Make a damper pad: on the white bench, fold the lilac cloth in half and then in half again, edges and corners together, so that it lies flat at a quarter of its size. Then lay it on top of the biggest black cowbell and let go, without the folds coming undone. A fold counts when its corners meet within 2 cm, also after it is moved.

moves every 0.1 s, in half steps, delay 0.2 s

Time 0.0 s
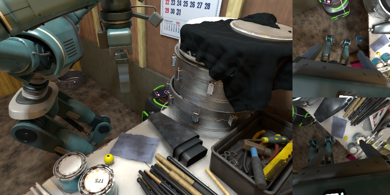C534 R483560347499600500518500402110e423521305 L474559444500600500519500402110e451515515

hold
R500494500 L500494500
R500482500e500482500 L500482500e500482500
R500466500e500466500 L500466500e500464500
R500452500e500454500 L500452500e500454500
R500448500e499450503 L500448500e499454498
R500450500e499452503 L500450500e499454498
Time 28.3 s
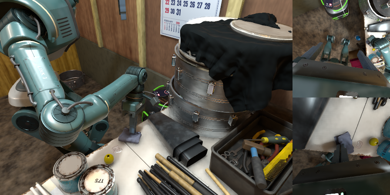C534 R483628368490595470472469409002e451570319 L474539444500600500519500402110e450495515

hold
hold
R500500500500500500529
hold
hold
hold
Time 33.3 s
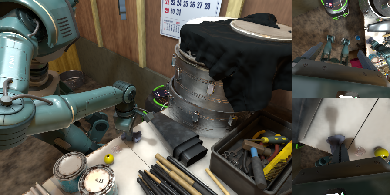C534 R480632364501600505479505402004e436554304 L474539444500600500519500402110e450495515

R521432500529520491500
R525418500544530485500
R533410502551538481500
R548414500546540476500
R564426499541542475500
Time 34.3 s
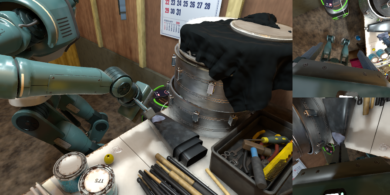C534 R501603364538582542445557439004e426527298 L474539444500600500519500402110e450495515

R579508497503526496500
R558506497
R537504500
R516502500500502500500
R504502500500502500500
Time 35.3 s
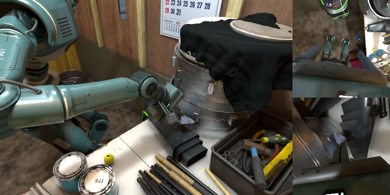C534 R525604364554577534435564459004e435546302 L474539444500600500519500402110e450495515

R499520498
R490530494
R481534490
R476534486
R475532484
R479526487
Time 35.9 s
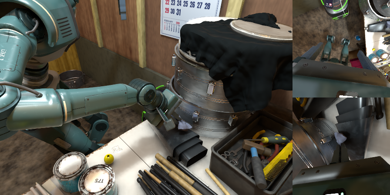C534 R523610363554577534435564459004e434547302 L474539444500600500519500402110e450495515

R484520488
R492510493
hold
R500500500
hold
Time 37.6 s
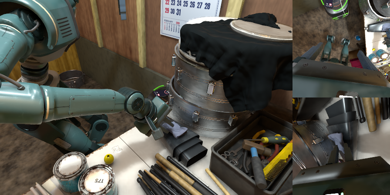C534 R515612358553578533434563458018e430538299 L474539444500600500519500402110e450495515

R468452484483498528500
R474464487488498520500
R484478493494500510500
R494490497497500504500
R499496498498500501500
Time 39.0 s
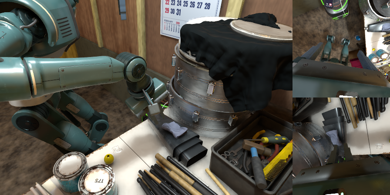C534 R507598352533592520422539450018e428531299 L474539444500600500519500402110e450495515

done
